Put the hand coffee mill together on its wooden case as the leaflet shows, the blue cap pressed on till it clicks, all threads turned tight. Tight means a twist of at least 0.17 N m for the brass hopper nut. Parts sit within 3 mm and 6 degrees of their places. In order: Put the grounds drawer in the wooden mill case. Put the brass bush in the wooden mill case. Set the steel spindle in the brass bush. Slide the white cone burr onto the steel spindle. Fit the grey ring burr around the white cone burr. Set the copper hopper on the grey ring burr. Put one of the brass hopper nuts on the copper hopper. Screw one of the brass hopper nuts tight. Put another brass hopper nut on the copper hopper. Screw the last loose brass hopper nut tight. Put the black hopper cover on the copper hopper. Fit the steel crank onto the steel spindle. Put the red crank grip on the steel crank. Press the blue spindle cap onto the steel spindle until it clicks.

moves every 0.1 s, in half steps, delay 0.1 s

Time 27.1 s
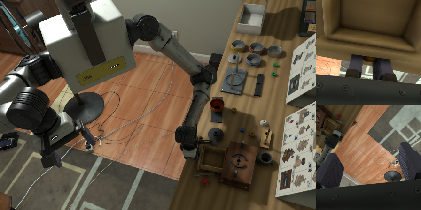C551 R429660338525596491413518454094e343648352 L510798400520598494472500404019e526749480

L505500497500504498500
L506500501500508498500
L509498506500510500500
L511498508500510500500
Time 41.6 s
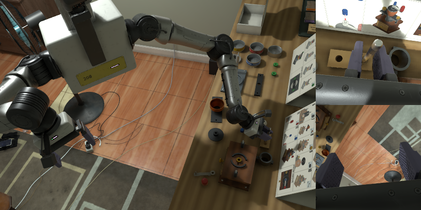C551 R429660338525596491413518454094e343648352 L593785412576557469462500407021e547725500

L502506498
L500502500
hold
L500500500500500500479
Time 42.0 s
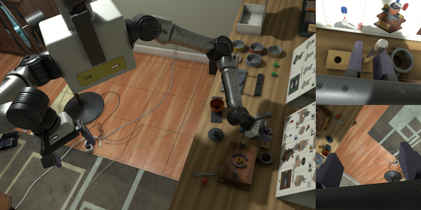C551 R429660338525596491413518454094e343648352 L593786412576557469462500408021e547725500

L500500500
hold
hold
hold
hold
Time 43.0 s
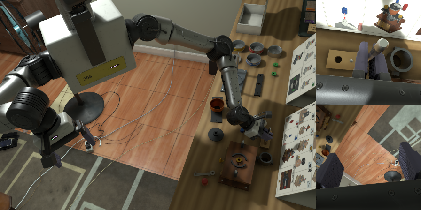C551 R429660338525596491413518454094e343648352 L593784412576557469462500408007e548724501

L498438498
L486432485
L472434473
L453440455
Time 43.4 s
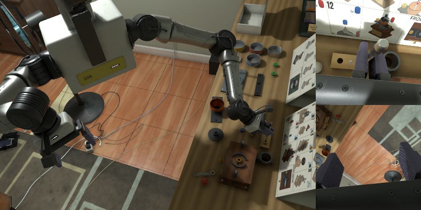C551 R429660338525596491413519454094e343648352 L590770409576557469462500408007e550719502

L439446445
L430456435
L426466432
L425476430
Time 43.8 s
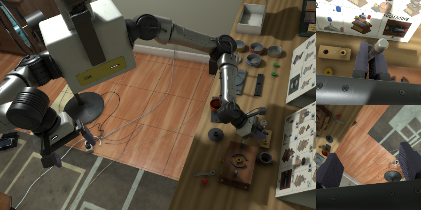C551 R429660338525596491413518454094e343648352 L577761397576557469462500408007e549723492

L423488430
L425498432
L430506437
L440508447500500498500
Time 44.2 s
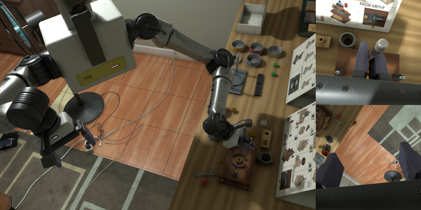C551 R429660338525596491413518454094e343648352 L561760383576557469462500408007e543730477

L452510459
L470508473
L482506485
L493502493
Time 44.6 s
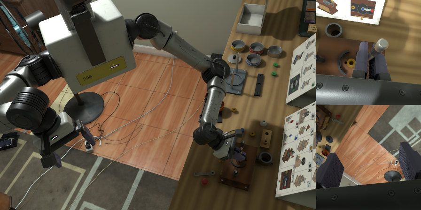C551 R429660338525596491413518454094e343648352 L554761377576557469462501408007e539734470

hold
hold
L504500511
L510502524
L516506539
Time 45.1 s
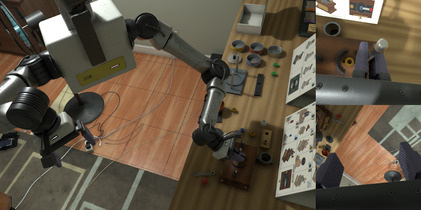C551 R429660338525596491413518454094e343648352 L554761377576557469462500408007e540733472

L517508542
L511510528
L505512509
hold
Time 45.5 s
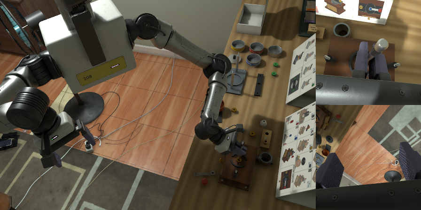C551 R429660338525596492413519454094e343648352 L557763384576557469462500408007e541733478

L498504498
hold
hold
L500502500
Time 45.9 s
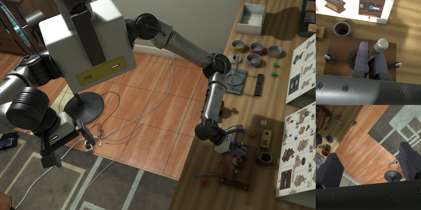C551 R429660338525596491413518454094e343648352 L557764384576557469462500408007e541733478

L500504502
L500506502
L500510500
L500514500
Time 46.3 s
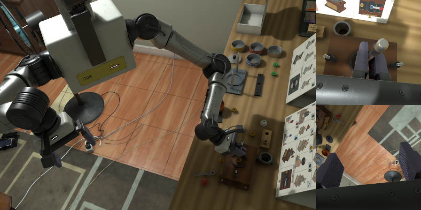C551 R429660338525596491413518454094e343648352 L557765384576557469462500408007e541733478

L500520500
L502522500
L500522500
L500518500
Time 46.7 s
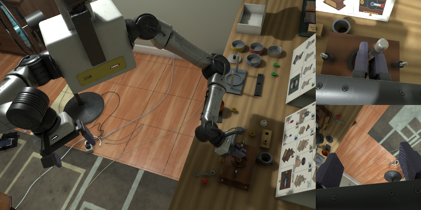C551 R429660338525596491413518454094e343648352 L557769384576557469462500408007e540735478

L500514500
hold
hold
L500502500500500500510
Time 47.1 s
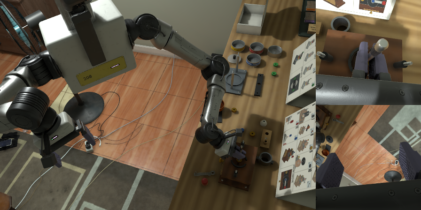C551 R429660338525596491413518454094e343648352 L557771384576557469462500408007e539735478

hold
hold
hold
hold
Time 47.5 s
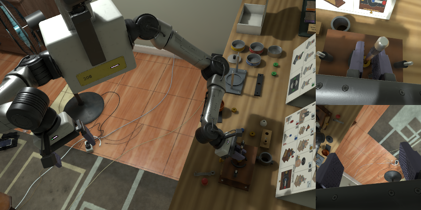C551 R429660338525596491413518454094e343648352 L557772384576557469462500408017e539735478

hold
L487492504
L476484512
L465474524
L465472539500500500540
L489488563500500500540
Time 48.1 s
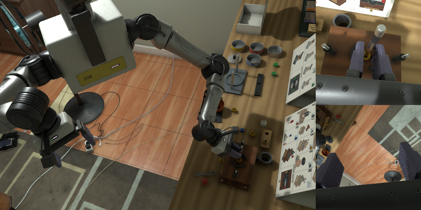C551 R429660338525596491413518454094e343648352 L551768388576557469462500408017e540735481

L517508586500498500540
L537520600500498500537
L543524601
L548530598
